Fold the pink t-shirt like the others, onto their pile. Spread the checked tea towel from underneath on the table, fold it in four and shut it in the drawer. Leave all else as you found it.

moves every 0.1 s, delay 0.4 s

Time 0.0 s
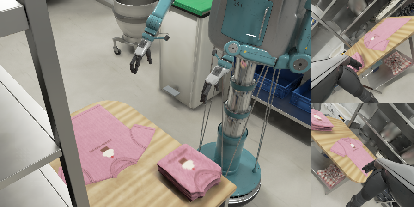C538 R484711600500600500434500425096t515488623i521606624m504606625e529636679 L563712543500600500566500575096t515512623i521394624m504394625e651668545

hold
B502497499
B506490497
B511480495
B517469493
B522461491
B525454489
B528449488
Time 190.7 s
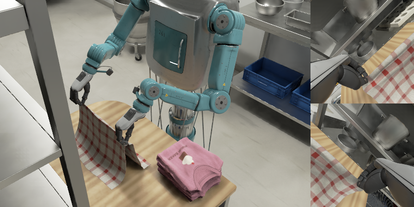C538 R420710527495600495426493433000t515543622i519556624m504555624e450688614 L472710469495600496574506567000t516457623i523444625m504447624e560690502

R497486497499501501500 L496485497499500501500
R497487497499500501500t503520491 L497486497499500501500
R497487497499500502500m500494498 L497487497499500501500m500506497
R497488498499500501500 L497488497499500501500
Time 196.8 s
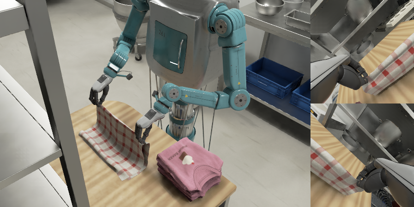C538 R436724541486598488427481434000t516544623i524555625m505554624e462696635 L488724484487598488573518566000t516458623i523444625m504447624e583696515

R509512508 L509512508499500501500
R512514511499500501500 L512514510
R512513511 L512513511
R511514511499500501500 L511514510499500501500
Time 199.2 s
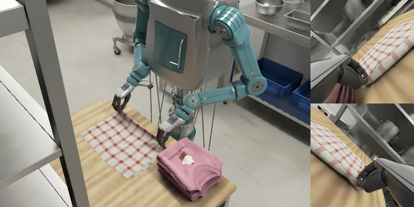C538 R457749560480596482429473436000t516544623i524555625m505554624e481696657 L509749503481596482572526565000t516458623i523444625m504447624e607692539

hold
hold
R500500500
Re496500500
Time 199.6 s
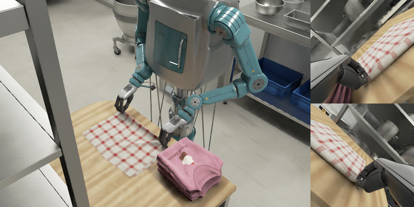C538 R460752562479596481429472436000t516544623i524555625m505554624e483695659 L512752505479596481571528564000t516457623i523444625m504447624e608692543

hold
hold
hold
L500500500500500500500
hold
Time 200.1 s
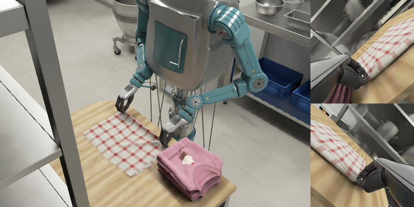C538 R460753563479596481429472436000t516544623i524555625m505554624e483695659 L512752505479596481571528564000t516457623i523444625m504447624e608691543

hold
hold
L500500500
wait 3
Lt502479490
Rt501512494i497492496m500498498 Lt501488495i498509496m500500499
Rt500494500i498504499m500507500 Lt500505500i498497499m500491501
Rt499484502i499511501m500512501 Lt499515501i499489500m500487501
Rt500481502i499512501m500513501 Lt500517502i499488501m500487502
Rm500508501 Lt500515502i500489501m500492501
Rt500494500i499504500 Lt500506501i500496501
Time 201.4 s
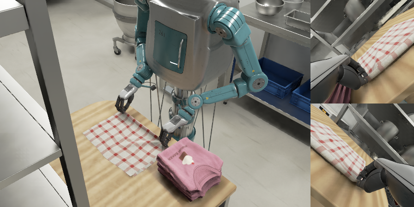C538 R460753563479596481429472436000t516544623i523556625m505555624e483695659 L512752505479596481571528564000t516458623i522444625m504446624e608691543

hold
Lt500499500i500501500
hold
hold
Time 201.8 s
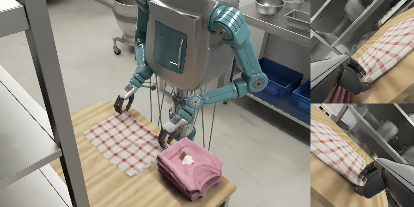C538 R460753563479596481429472436027t515526624i521567626m504568625e483695659 L512752505479596481571528564027t515474625i521432625m504432625e608691543

hold
R500491500501500499500t500496500i500504500m500504500 L500493500501500499500t500503500i500497500m500497500
R499483499502500497500t500491500i500509500m500509500 L499486499502500498500t500509500i500491500m500492500
R498478499503500497500 L498481499503500497500t500509500i500491500m500491500
R499478498504499497500 L497481500503501496500
R499481497504496497500 L497482501502504496500
R497483496503492497500 L496484502502508497500
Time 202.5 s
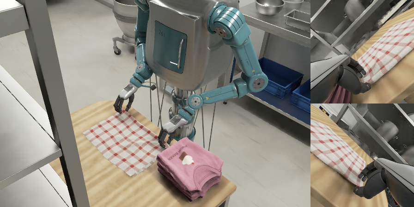C538 R460751563480596482429472436028t515525624i521568625m504568625e483695659 L512751505480596482571527565027t515474625i521432625m504432625e609691543

R495484493503489498500 L494484502501511497500
R492484488502488499500 L493485504501512497500
R490485482502486499500 L492485505502513497500
R488486479503485498500 L490485506502515497500
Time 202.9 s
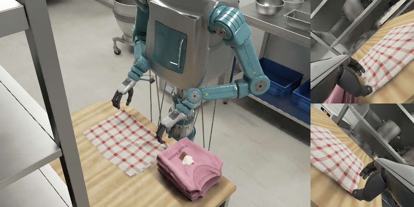C538 R460742562485598486429479433044t515517624i521577625m504577625e479695659 L511743506484598486574521564044t515482625i521423625m504423625e609691537

R486486475503485498500e463493477 L488486508502515497500
R485486472503485498500 L488487509502515497500
R484488470503485498500 L487488509501516497500
R485489469503484498500 L486489510501516497500
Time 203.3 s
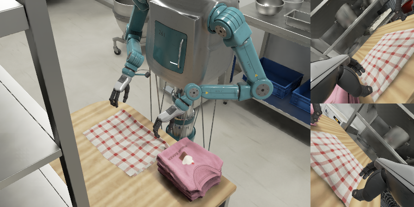C538 R457736557489599487442483420045t515517624i521577625m504577625e468693656 L509737507487599490585516550045t515483625i521423625m504423625e609689525

R486490468503484498500 L487490510502516496500
R488491469503484498500 L487491510502517496500
R491493472503483498500 L488493510502517497500
R493494476502483498500 L489495510501516498500
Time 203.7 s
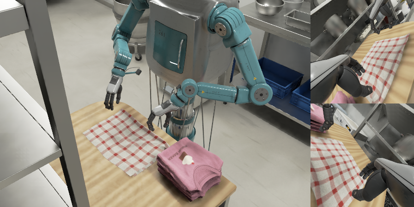C538 R451730546494599490461489409045t515517624i521577625m504577625e454690645 L504731511490599495595512530045t515483625i521423625m504423625e604688513

R495495477501483499500 L490495509501516499500
R497496478500484500500 L490496509501517499500
R498496478500484500500 L490496509500517500500
R498496478500484500500 L490496509500516500500
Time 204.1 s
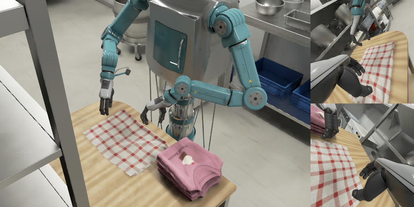C538 R446727533498600495484494401045t515517624i521577625m504577625e443685632 L498727516494600499600506506045t515483625i521423625m504423625e596687503

R499496478500484500500 L491497509500516500500
R500497478501484500500 L491497509500516499500
R501497478501484500500 L491497508500515499500
R502498479500485500500 L491497508501515500500
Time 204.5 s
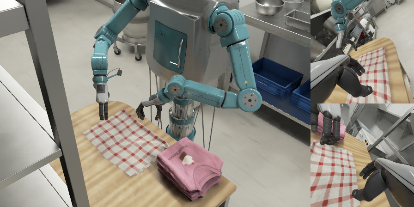C538 R445725523500600496508496400045t515517624i521577625m504577625e438679621 L494725520496600500598504481045t515483625i521423625m504423625e589685497

R502498481500486500500 L492498508501515500500
R503498482500486500500 L493499508500514500500
R504498482500487500500 L493499507500513499500
R504499483500488500500 L493499506500512499500
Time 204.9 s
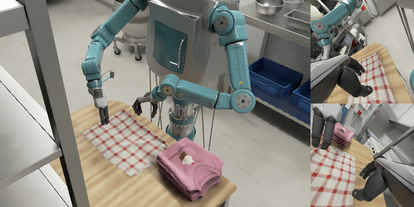C538 R444724514501600497532497405045t515517624i521577625m504577625e436674609 L490724524497600500591503459045t515483625i521423625m504423625e582683493

R504499485500489501500 L494499506500511500500
R504500486500489501500 L495499506500511500500
R504500487500490500500 L495499506500510500500
R504500489500492500500 L495500504500508500500
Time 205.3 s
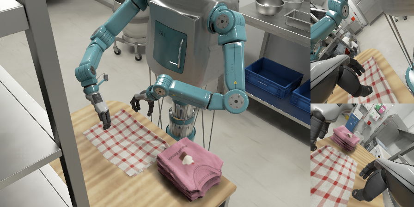C538 R446723506502600497550497414045t515517624i521577625m504577625e439670597 L487724527497600502581503441045t515483625i521423625m504423625e575682490

R503500494500495500500 L497500502500505500500
hold
hold
R500500500
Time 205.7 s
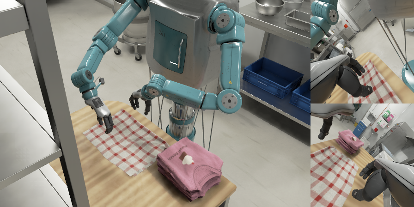C538 R447723500502600498564497423045t515517624i521577625m504577625e443666586 L485723530498600502570503429045t515483625i521423625m504423625e568681489

hold
R500502500 L500502500
R500508500e502512499 L500508500e499506497
R500517500e504525499 L500517500500500499500e498515496
R500524500501500500500e504532499 L500524500e499521497
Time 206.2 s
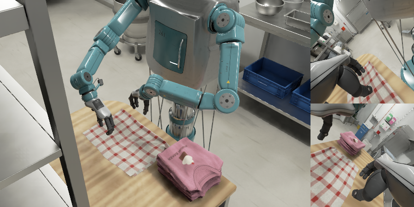C538 R448723498502600498567497426045t515517624i521577625m504577625e445664583 L484723530498600502567503426045t515483625i521423625m504423625e567681489

R500528500e505531498 L500527500e500523499
R500525500e503529499 L500524500e500522498
R500522500e500528500 L500522500e500521498
R500520500e499527501 L500521500e499521497
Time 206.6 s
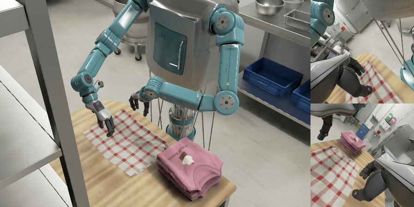C538 R448727498502600498567497426045t515517624i521577625m504577625e446669583 L484727530498600502567502426045t515483625i521423625m504423625e566684489

R500519500e499527501 L500520500e500521497
R500519500e500527501 L500519500e499521497
R500517500e499527501 L500517500e499520496
R500512499e498526501 L500512500e498518494
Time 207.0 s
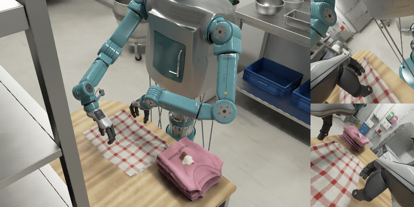C538 R448737498502600499567497426045t515517624i521577625m504577625e447682582 L484738530499600502567502426045t515483625i521423625m504423625e566694488

R499504500e499515501
hold
L500499500
R501501500
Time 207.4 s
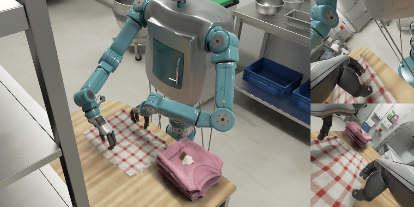C538 R448746498502600499567497426045t515517624i521577625m504577625e447694583 L484746530499600502567502426045t515483625i521423625m504423625e566703486

hold
hold
R500502500 L500502501
R501505501499500500500 L499505502500500501500
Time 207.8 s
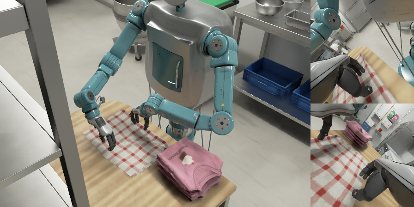C538 R448746498502600498567497426045t515517624i521577625m504577625e447697583 L484747530499600502567502426045t515483625i521423625m504423625e565705485

R501508501 L497507503
R501510501 L497508503
R502510501 L497508503
R502509501 L498508503
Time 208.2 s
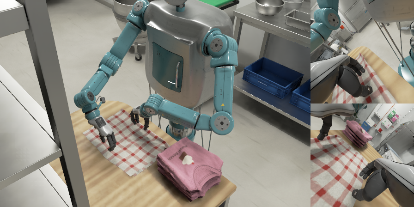C538 R448747498502600499567498426045t515517624i521577625m504577625e447697583 L484747530499600502567502426045t515483625i521423625m504423625e565705485

hold
R500502500 L499502501
hold
hold
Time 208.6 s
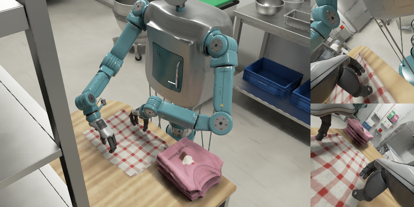C538 R449750499502600498567497426045t515517624i521577625m504577625e448699583 L483750531498600502567503426045t515483625i521423625m504423625e565706487

hold
R500501500 L500501500
R500503500500500501500 L500503500500499500500
R500504500 L501504500
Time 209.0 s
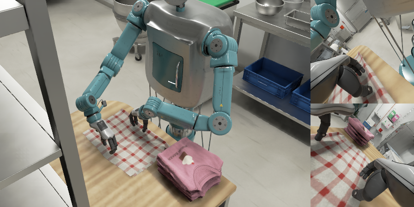C538 R449752499502600498567497426045t515517624i521577625m504577625e448699583 L482752532498600502567503426045t515483625i521423625m504423625e564707488

R500504500 L501504500
R500504500 L500504499
R500504500 L500504500
R500504500 L500504500
R500503500 L500504500
